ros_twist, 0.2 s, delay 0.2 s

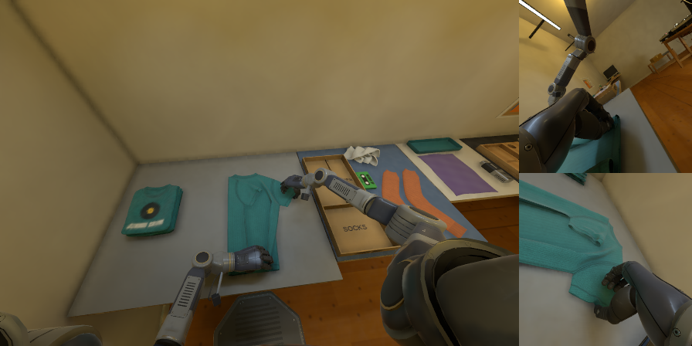R 568 -225 16, 3 2 -100, 69 72 3, 41, tips 14 19 125, 21 75 125, 4 75 125, -12 75 121, -27 77 110. L 260 -66 30, -1 -66 -76, 1 76 -66, 0, tips 13 -43 123, 21 -46 124, 4 -52 126, -12 -47 122, -28 -49 109. Base. Camera 109 -11 740, 65 -9 -76, -14 -99 0

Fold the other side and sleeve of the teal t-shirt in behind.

right_twist: {linear: {x: 0.005, y: 0.013, z: 0.000}, angular: {x: 0.00, y: 0.00, z: 0.00}}
right_gripper: {position: 0.028}
right_thumb: {thumb_x: 0.000, thumb_y: 0.000, thumb_z: 0.000}
right_index: {index_x: 0.000, index_y: -0.015, index_z: 0.000}
right_middle: {middle_x: 0.000, middle_y: -0.015, middle_z: 0.000}
right_ring: {ring_x: 0.000, ring_y: -0.015, ring_z: 0.000}
right_little: {little_x: 0.000, little_y: -0.016, little_z: 0.000}
left_twist: {linear: {x: 0.000, y: 0.000, z: 0.000}, angular: {x: 0.00, y: 0.00, z: 0.00}}
left_gripper: {position: 0.000}
left_thumb: {thumb_x: 0.000, thumb_y: 0.000, thumb_z: 0.000}
left_index: {index_x: 0.000, index_y: 0.000, index_z: 0.000}
left_middle: {middle_x: 0.000, middle_y: 0.000, middle_z: 0.000}
left_ring: {ring_x: 0.000, ring_y: 0.000, ring_z: 0.000}
left_little: {little_x: 0.000, little_y: 0.000, little_z: 0.000}
cmd_vel: {linear: {x: 0.000, y: 0.000}, angular: {z: 0.00}}
